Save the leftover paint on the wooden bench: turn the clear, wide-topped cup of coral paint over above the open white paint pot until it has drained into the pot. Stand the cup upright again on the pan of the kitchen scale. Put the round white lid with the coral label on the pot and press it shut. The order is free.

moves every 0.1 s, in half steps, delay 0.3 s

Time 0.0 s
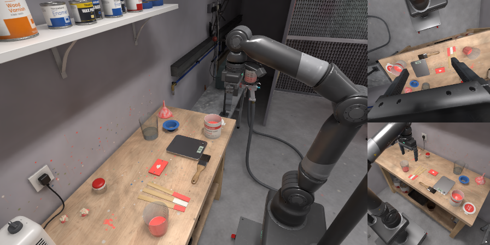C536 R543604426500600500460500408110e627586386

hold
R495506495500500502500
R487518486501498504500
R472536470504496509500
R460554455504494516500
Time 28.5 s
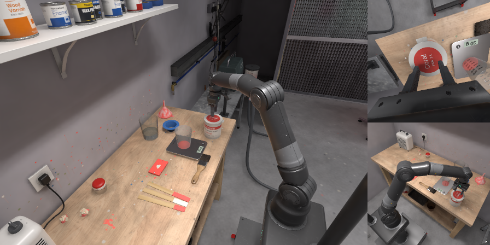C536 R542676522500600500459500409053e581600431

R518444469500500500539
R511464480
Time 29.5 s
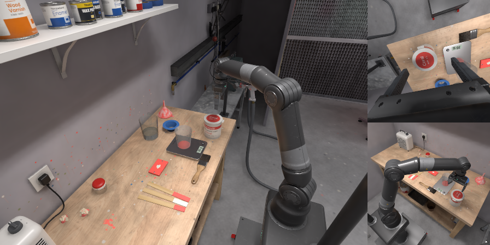C536 R547658514500600500459500409110e589594422

hold
hold
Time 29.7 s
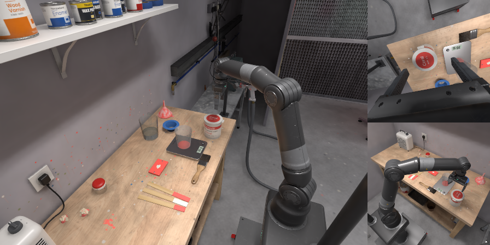C536 R547658514500600500459500409110e589594422

hold
hold
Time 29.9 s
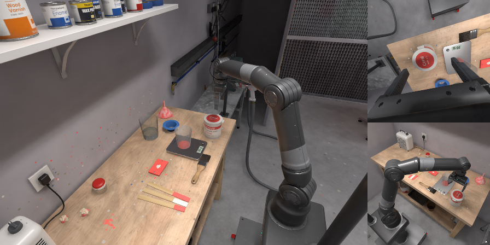C536 R547658514500600500459500409110e589594422

hold
hold
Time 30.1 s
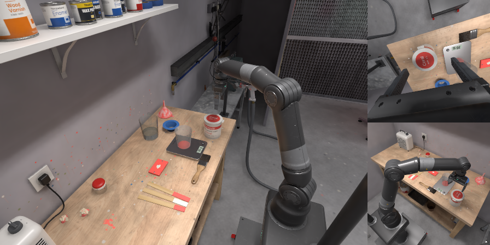C536 R547658514500600500459500409110e589594422

hold
hold
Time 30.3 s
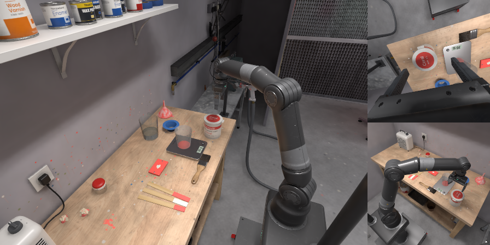C536 R547658514500600500459500409110e589594422

hold
hold
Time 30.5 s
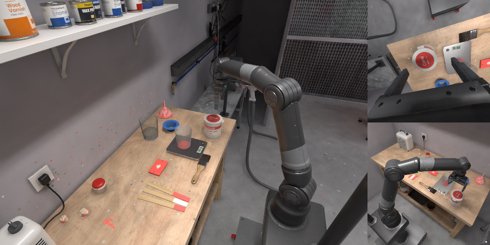C536 R547658514500600500459500409110e589594422

hold
hold
